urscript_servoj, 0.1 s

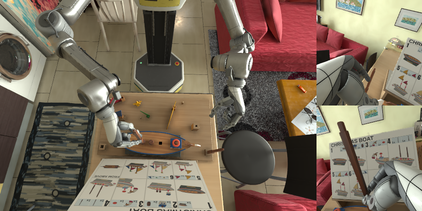R joints 75 46 -68 82 65 -35 85, 848 -66 1141, 9 72 -69, 99 -12 1, 0, tips 16 37 133, 18 56 135, 7 48 68, -12 47 60. L joints 37 39 -20 110 23 -73 99, 764 250 1124, 49 -59 -64, -76 -65 0, 28, tips 14 -20 134, 17 -82 135, 7 -47 80, -11 -44 72. Torso joints 779. Base. Camera 931 9 1767, -33 0 -94, -2 100 0
servoj([1.3156, 0.7975, -1.1869, 1.4324, 1.1377, -0.6117, 1.4753]) # right
rq_move(255) # right
set_thumb([0.016, 0.037, 0.133]) # right
set_index([0.018, 0.056, 0.135]) # right
set_middle([0.007, 0.048, 0.068]) # right
set_ring([-0.012, 0.047, 0.060]) # right
servoj([0.6454, 0.6829, -0.3525, 1.9115, 0.3946, -1.2789, 1.7206]) # left
rq_move(186) # left
set_thumb([0.014, -0.020, 0.134]) # left
set_index([0.017, -0.082, 0.135]) # left
set_middle([0.007, -0.047, 0.080]) # left
set_ring([-0.011, -0.044, 0.072]) # left
set_torso([0.779])
set_base([0.000, 0.000, 0.0000])

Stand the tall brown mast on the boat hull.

servoj([1.3084, 0.7010, -1.1804, 1.4046, 1.0186, -0.6342, 1.5700]) # right
set_thumb([0.021, 0.075, 0.114]) # right
set_index([0.026, 0.018, 0.111]) # right
set_ring([-0.011, 0.046, 0.060]) # right
set_thumb([0.013, -0.020, 0.134]) # left
set_index([0.016, -0.081, 0.135]) # left
set_base([0.000, 0.000, -0.0002])
